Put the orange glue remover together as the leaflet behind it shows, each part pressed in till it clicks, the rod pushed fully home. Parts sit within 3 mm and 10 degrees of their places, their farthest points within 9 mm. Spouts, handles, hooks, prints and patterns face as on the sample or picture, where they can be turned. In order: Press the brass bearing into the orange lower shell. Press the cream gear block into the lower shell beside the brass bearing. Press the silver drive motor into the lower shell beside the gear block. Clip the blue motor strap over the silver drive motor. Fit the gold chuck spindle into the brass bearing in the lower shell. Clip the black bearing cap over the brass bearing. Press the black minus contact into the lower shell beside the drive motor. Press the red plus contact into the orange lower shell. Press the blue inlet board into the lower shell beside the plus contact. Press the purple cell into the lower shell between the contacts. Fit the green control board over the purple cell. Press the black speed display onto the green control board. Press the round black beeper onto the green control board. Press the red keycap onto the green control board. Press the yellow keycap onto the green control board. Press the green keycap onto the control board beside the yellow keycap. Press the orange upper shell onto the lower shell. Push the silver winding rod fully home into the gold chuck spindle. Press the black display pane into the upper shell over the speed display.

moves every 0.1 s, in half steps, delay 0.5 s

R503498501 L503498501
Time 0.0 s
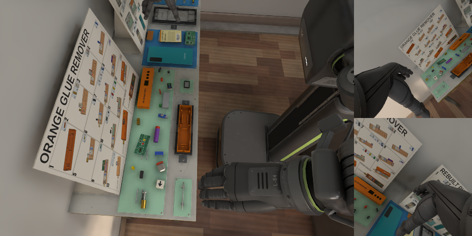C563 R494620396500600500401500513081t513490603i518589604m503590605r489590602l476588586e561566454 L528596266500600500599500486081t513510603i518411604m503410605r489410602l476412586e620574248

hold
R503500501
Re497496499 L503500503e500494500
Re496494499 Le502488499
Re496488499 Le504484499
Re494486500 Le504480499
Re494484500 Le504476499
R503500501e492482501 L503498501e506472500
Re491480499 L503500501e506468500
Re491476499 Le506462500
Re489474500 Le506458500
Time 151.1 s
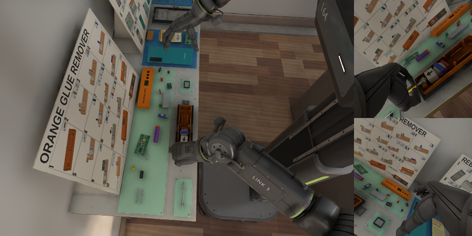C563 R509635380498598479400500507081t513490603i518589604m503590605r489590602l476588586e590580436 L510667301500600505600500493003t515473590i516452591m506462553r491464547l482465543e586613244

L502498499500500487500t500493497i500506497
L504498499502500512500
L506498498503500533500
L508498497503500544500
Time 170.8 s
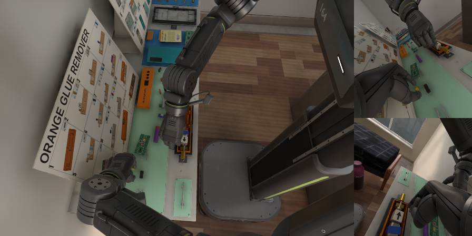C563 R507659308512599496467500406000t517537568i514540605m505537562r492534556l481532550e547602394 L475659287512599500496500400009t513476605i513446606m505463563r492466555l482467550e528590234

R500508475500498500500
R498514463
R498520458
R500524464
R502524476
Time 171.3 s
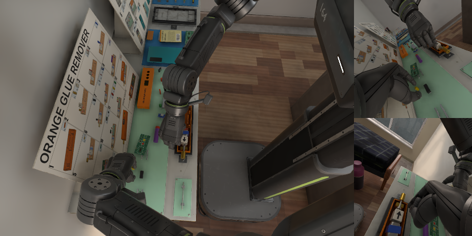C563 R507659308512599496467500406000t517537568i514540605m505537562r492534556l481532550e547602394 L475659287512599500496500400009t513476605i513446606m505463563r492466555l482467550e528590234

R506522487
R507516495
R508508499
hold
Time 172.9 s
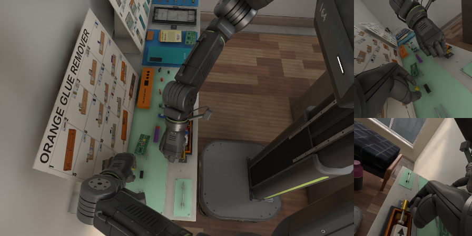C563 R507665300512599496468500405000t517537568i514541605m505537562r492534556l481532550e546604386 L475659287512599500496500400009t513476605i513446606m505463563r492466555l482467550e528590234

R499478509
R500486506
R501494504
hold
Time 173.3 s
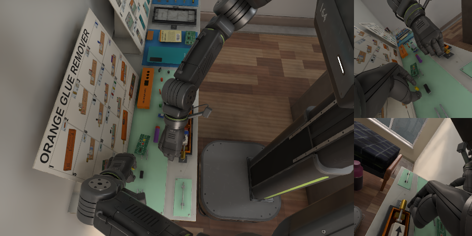C563 R506663301512599496468500405000t517537568i515540604m505537562r492534556l481532550e546604387 L475659287512599500496500400009t513476605i513446606m505463563r492466555l482467550e528590234

hold
Li500499500
Lt500504501i499495501
Lt500514502i499484502
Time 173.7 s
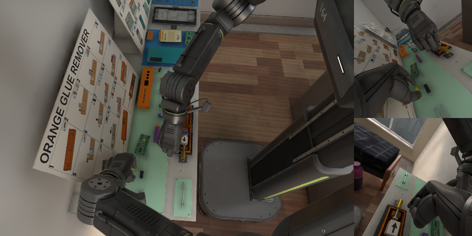C563 R506659303512599496468500405000t517537568i515540604m505537562r492534556l481532550e545603389 L475659287512599500496500400009t513476605i513446606m505463563r492466555l482467550e528590234

Lt499525501i499473500
Lt500528498i500472497
Lt500521497
Lt501512497i501491497
hold
Lt500502499
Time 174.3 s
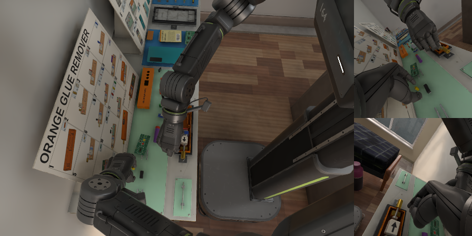C563 R505659303512599496468500405000t517537568i515540604m505537562r492534556l481532550e545603389 L475659287512599500496500400016t513481606i512440607m505463563r492466555l482467550e528590234

Li500499500
hold
hold
R503498501498500501500 Lt500494502i500507502
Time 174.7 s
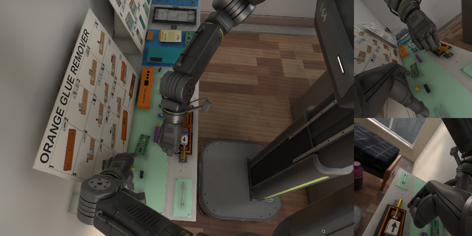C563 R505659303512599496468500405000t517537568i515540604m505537562r492534556l481532550e545603389 L475659287512599500496500400059t513509604i513412604m505463563r492466555l482467550e528590234

R503498503496502501500 L505498502500498500500t500490499i500513496
R505498507492504503500 L512498504500490500500t500486493i500516490
R509498514487508505500 L520498508501480502500t500487488i500513486
R514498523480514509500 L529498511499466503500t500490488i500510491
R519498531472518512500 L537496515499458504500t501489492i501510496e542502449
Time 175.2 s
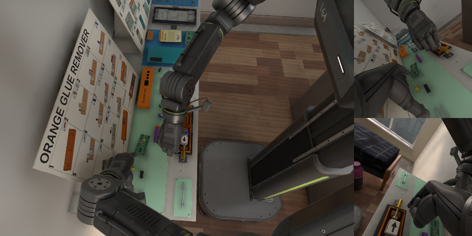C563 R505659303512599496468500405000t517537568i515540604m505537562r492534556l481532550e545603389 L475659287512599500496500400060t513510603i513411604m505463563r492466555l482467550e528590234

R521496537467522516500 L544496516499450504500t501489496i501510499
R523496541464524517500 L548496517499448504500t501490499i501508500
R523498541464524519500 L549496519499446504500t501491500
R522500539466524518500 L549494519499446504500t500497500i500501500
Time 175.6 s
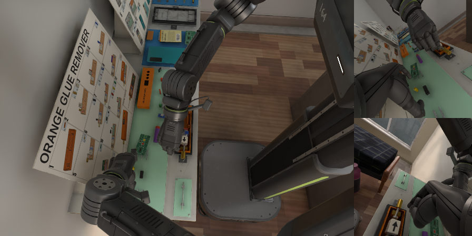C563 R506659304510599492466496406000t517537568i515540604m505537562r492534556l481532550e547603391 L476659288512599501502500400034t513493596i513430593m505463563r492466555l482467550e530590233

R520504533470520517500 L549494519501446504500t500503500i501503499m500500499r500500499l500500499
R517506526477516514500 L550496521501446504500t500504500i500502500r499500500
R512510517484512510500 L547498520499446504500t500498500i500502500
R508510510 L547500520499446504500r500500501
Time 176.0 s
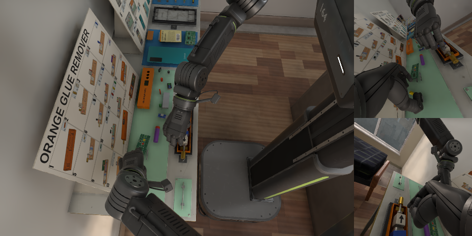C563 R508658309501597474456477413000t517537568i515540604m505537562r492534556l481532550e556605399 L482659290509600502528499404016t514481590i514441591m505463563r492466555l482467550e537590225

R504508505 L545502520498446505500t500495500m500500501l500500501
L546504518498446505500t500499499i500503499m500500501l501500500
R503502501 L546506518497446503500t500499500i500501500
L546506518497444503500t500500499i500502499
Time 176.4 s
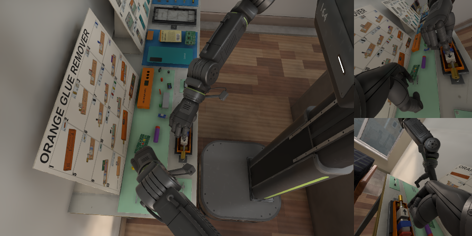C563 R511659313488591460450460423000t517537568i515540604m505537562r492534556l481532550e567605407 L490659293506600504557499418015t514481591i514444591m505463562r491466555l482467550e547593219

L546508516495444504500t501496499i501504499m500500498r500500498l500500499
L545508518495444504500t501500500i500499500m501500500r500501500l500500501
L545508518495446504500m500500501r500500501l500500501
L544508516494446502500t500501501m500500501r500500501
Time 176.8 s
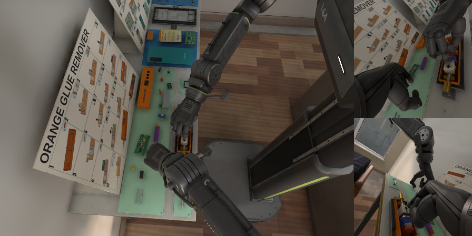C563 R511660314487590458449458425000t517537568i515540604m505537562r492534556l481532550e568605407 L497660296503600504577500437010t514477590i515445591m505463562r492466556l482467550e558600221

L541506515496452501500
L534506512496460501500
L524504509496474501500
L515504505
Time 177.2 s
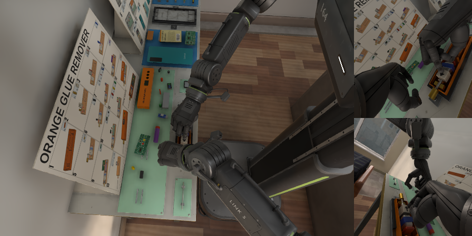C563 R511660314487590458449458425000t517537568i515540604m505537562r492534556l481532550e568605407 L503661298501600503591500459008t515476590i515446591m506464562r492467555l482467550e568606227

L508502504498494501500
hold
L504500501500498500500
hold
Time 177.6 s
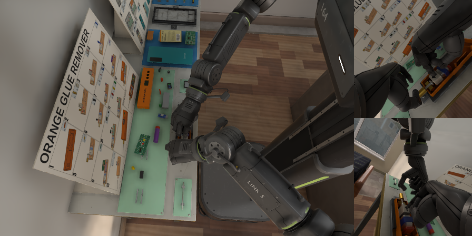C563 R511660314487590458449458425000t517537568i515540604m505537562r492534556l481532550e568605407 L509662301500600501598500482010t515476591i515444591m505464562r492466556l482467550e579611236

L502498499
hold
hold
hold
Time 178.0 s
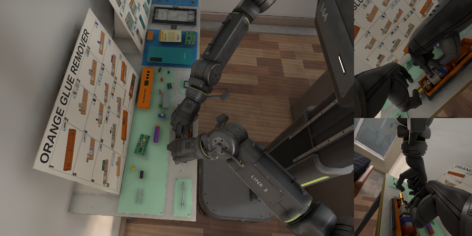C563 R511660314487590458449458425000t517537568i515540604m505537562r492534556l481532550e568605407 L510662301500600500599500487010t515476591i515444591m505464562r492466556l482467550e581612239

R500500500 L502502499
R500504500 L502506499
R502508499 L502514499
R501512497 L502520499500498500500
R501512497 L502524499
L502526499500496500500
R502504499 L502522499
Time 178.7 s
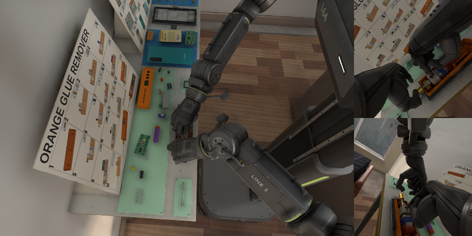C563 R511660314487590458449458425000t517537568i515540604m505537562r492534556l481532550e568605407 L510662301500600500599500487010t515476591i515444591m505464562r492466556l482467550e581612239

Ri500501500 L502516499
hold
Ri500499500
Ri500500501
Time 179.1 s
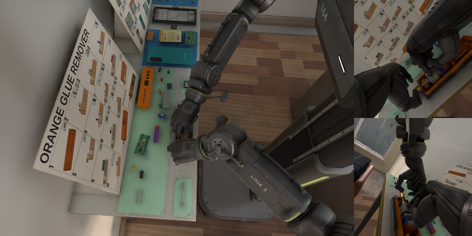C563 R511662314487590458449458425000t517537568i515540604m505537562r492534556l481532550e567605407 L510665301500600500599500488010t515476591i515444591m505464562r492466556l482467550e582612240

hold
hold
Lt500495500i500504501
hold
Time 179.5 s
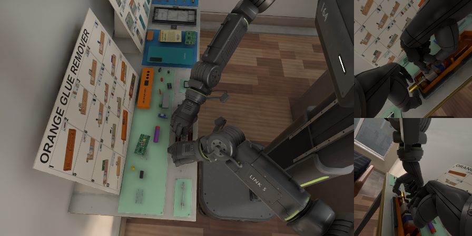C563 R511662314487590458449458425000t517537568i515540604m505537562r492534556l481532550e566605407 L510668301500600500599500489010t515476591i515444591m505464562r492466556l482467550e582613241

Ri499502501 Li500505500
Lt500502500i501505500
Li501505500
Li501505500
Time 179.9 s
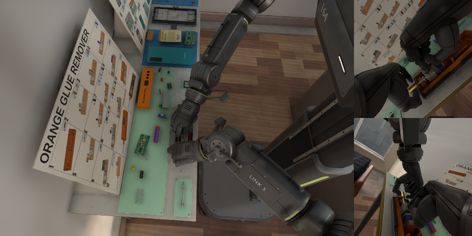C563 R511662314487590458449458425000t517537568i515539604m505537562r492534556l481532550e566605407 L510668301500600500599500489009t515476591i515445591m505464562r492466556l482467550e582613241

Ri500501500 Lt500499499i500502499
Ri500501500 Lt500495498i500504497m500500499r500500498l500500498
Ri500499500 Lt501492496i501506495m500500497
Ri500500501 L502500499t501492496i502507495r500500497
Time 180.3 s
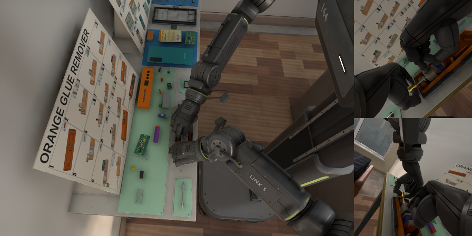C563 R511662314487590458449458425000t517537568i514540605m505537562r492534556l481532550e566605407 L510668301500600500599500489005t515474591i515451592m505464562r492466556l482467550e582613241

Ri500499500 Lt501491496i502509495m500500497l501500498
Ri500501500 Lt501492497m500500497r500500498
Lr500500498l501500498
Lm500500497r500500498l500500498
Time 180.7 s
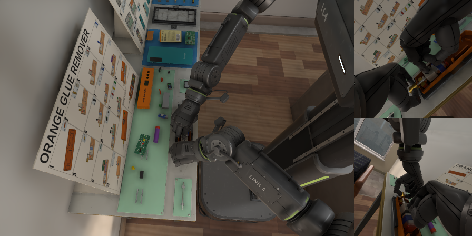C563 R511662314487590458449458425000t517537568i514540604m505537562r492534556l481532550e566605407 L510668301500600500599500489003t514474590i515452592m505464562r492466555l482467549e582613241

hold
Lm500500497r500500498l500500498
hold
Lt501489495i501511494m500499498r500500498l500499498
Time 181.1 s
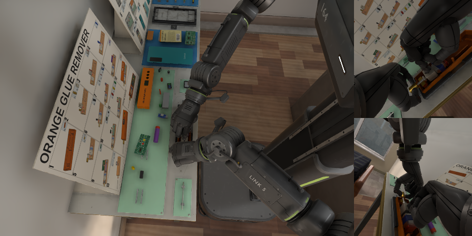C563 R511662314487590458449458425000t517537568i515539604m505537562r492534556l481532550e566605407 L510668301500600500599500489003t515473590i516452592m505463557r492466552l483467547e582613241

R502504499 L503498501t501488494r500499498
R502506499 L503496501t501487494i501512493m500499499
R503508501 Ll500499499
R503510501 L503496501
R503512501 L502496499r499499499
hold
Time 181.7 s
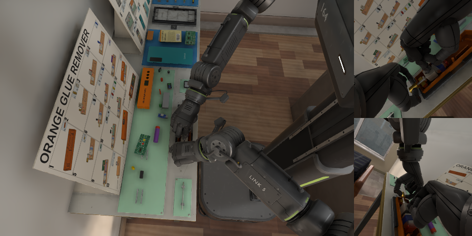C563 R511662314487590458449458425000t517537568i515539604m505537562r492534556l481532550e566605407 L510668301500600500599500489003t515473590i517453592m505463553r492467549l482466544e582613241

Ri499502501
hold
Ri499503501
Ri499504501
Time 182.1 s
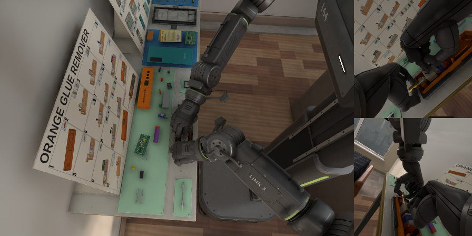C563 R511662314487590458449457425000t517537568i515539604m505537562r492534556l481532550e566605407 L510668301500600500599500489003t514473591i516452593m505462553r492466548l482465543e582613241

hold
hold
Ri499505501 Lt503485491i503516489r500499500
R500514500 L501494497t503484490i503516488
R500516500
L501492497
hold
R499518498502500499500i499505502
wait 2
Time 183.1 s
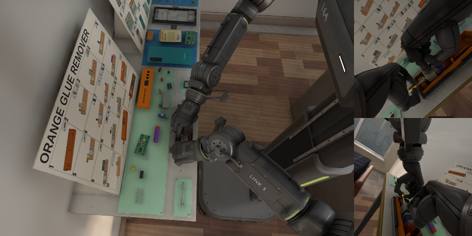C563 R511662314486590458450457425000t517537568i514540604m505537562r492534556l481532550e566605407 L510668301500600500599500489003t514472591i516452593m505462553r491464547l482465543e582613241

Ri499504501
R499518498
Ri499505501 Li504517487
L499492498t504483489i504518486
R502518499i498506502
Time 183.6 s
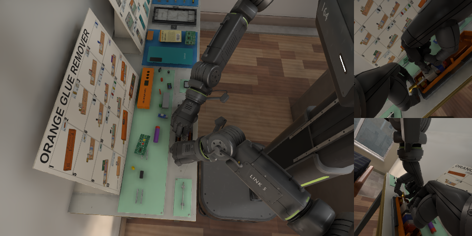C563 R511662314486589457450456425000t517537568i514541605m505537562r492534556l481532550e565604407 L510668301500600500599500489002t514472591i516452593m505462553r491464547l482465543e582613241

Ri499503501 L499490498t504483489i504517487
Ri499502501
R501518497
hold
Ri499501500
hold
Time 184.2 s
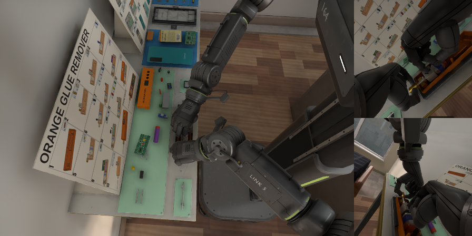C563 R511662314486589457450456425000t517537568i514541605m505537562r492534556l481532550e565604407 L510668301500600500599500489002t514472591i515452593m505462553r491464547l482465543e582613241

hold
Ri499503501 Lt504481487i505520484
R501520497 L499488498
Lt504480486i505520483
R501522497i499500500
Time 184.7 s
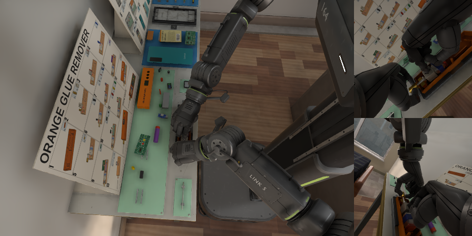C563 R511662314486589457450456425000t517537568i514541605m505537562r492534556l481532550e566605407 L510668301500600500599500489002t514472591i515452593m505462553r491464547l482465543e582613241

L499488498
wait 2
L499486498t504479484i505521481
Ri499500500 Lt505478483i506522480
R501524497 Lt504478483
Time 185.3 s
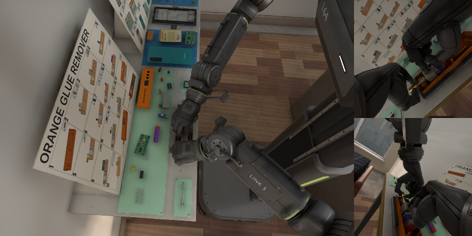C563 R511662314486589457450456425000t517537568i514541605m505537562r492534556l481532550e566604407 L510668301500600500599500489002t514472592i515452594m505462553r491464547l482465543e582613241

R501524497i500499500 L501494497i505521482
hold
hold
Ri500498499
Ri500497499
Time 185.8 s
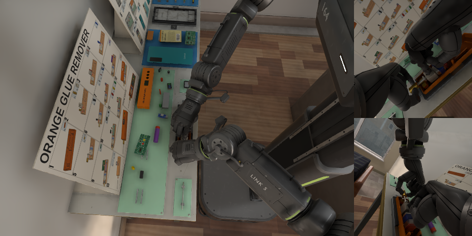C563 R511662314486589457450456425000t517537568i514541605m505537562r492534556l481532550e565604407 L510666301500600500599500489002t516472591i515453592m505462553r491464547l482465543e582612241

hold
hold
hold
Ri500496499
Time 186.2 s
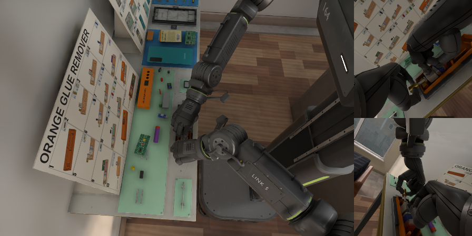C563 R511662314486589457450456426000t517537568i514542605m505537562r492534556l481532550e565604407 L511665301500600500599500489002t516472591i515452592m505462553r491464547l482465543e582612241

L493502498
L490502497
R501524497i500498499
hold
L497502499
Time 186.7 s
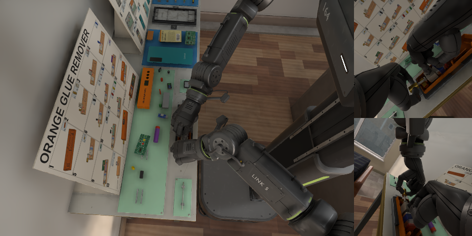C563 R511662314486589457450456426000t517537568i514542605m505537562r492534556l481532550e565604407 L511665301500600500599500489002t516472591i515452592m505462553r491464547l482465543e582612241

hold
hold
L497500499t501480486i505520484
R502520499 L497498499t500484490i504517488
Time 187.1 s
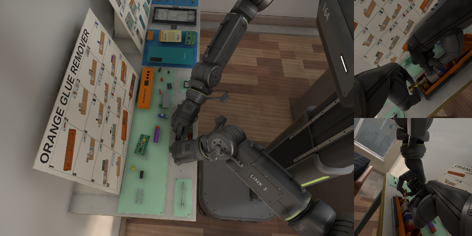C563 R511662314486589457450456426000t517537568i514540605m505537562r492534556l481532550e565604407 L510666301500600500599500489002t516472591i515452592m505462553r491464547l482465543e582613241

R502514499 L497490497t499486491i503515490
R502504499i500499500 L497484492t499488493i503513492
R502496499 L498482482t499490494i502511493
R501486497504498499500 L498484469t500491495
R498482494509492495500i500497499 L497488456t500492496i501510494
R493480487516484492500 L498490452i499508495
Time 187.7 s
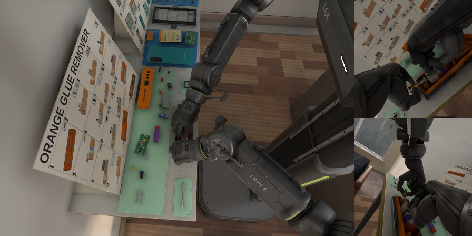C563 R511662314486589457450456426000t517537568i514540605m505537562r492534556l481532550e565604407 L510666301500600500599500489002t515472591i515452592m505462553r491464547l482465543e582613241

R490482482523476488500i500499500 L499494460
R486488479530470483500i500501500 L502496474t501492496
R484492478532468482500
R485492480533468484500 Lt501493496
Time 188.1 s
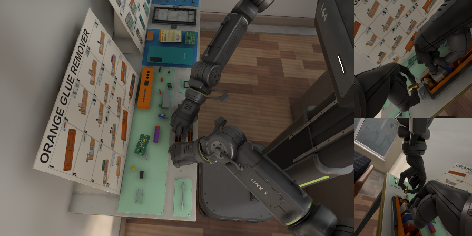C563 R511662314487590459450458424000t517537568i514540605m505537562r492534556l481532550e566605407 L509663298500600500599500489002t514472591i518453593m505462553r491464547l482465543e582612239

R488494485526476489500 Lt501493497
R494494489517484494500
hold
R501498497504496499500
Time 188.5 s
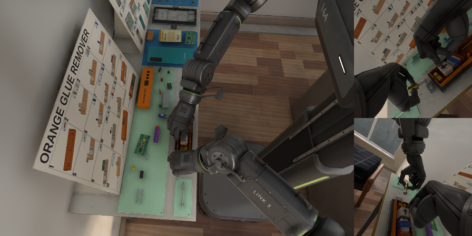C563 R510659312497595469457471414000t517537568i515538604m505537562r492534556l481532550e560604405 L509662292500600500599500489003t513472591i516452593m505462553r491464547l482465543e582610234

hold
hold
hold
hold
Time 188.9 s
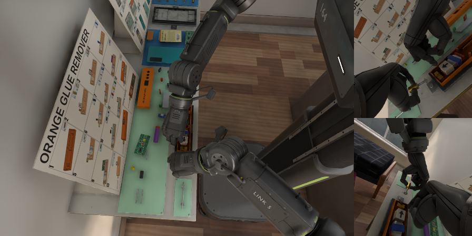C563 R508659310506598482467485407000t517537568i515538604m505537562r492534556l481532550e550601401 L509662292500600500599500489003t513473591i516453593m505462553r491464547l482465543e583609233

hold
hold
L505498502
L507498502
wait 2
